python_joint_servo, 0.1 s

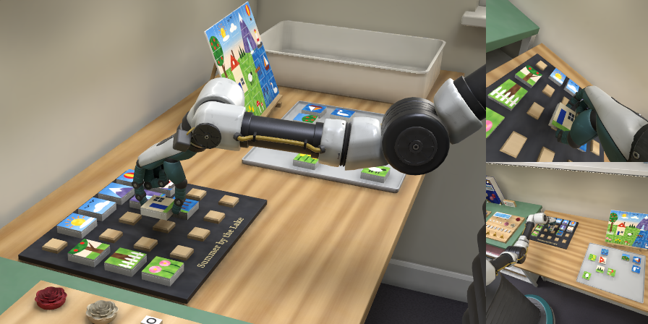R joints 42 -4 52 -12 -58 15, 667 -213 66, 0 -1 -100, 98 -18 0, 29, tips 14 17 124, 15 77 126, 6 45 63, -10 43 56, -22 41 52. Torso joints 399. Base. Camera 309 904 686, 17 -89 -42, -98 -20 3
arm.servo_j([0.734, -0.061, 0.912, -0.205, -1.007, 0.258])
arm.gripper.move(0.029)
arm.move_thumb(0.014, 0.017, 0.124)
arm.move_index(0.015, 0.077, 0.126)
arm.move_middle(0.006, 0.045, 0.063)
arm.move_ring(-0.010, 0.043, 0.056)
arm.move_little(-0.022, 0.041, 0.052)
torso.move(0.399)
base.move(0.000, 0.000, 0.000)

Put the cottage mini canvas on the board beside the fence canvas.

arm.servo_j([0.731, -0.060, 0.918, -0.202, -1.009, 0.256])
arm.gripper.move(0.014)
arm.move_thumb(0.015, 0.026, 0.123)
arm.move_index(0.016, 0.068, 0.124)
arm.move_ring(-0.010, 0.042, 0.057)
arm.move_little(-0.021, 0.040, 0.052)
base.move(0.006, 0.032, -0.002)
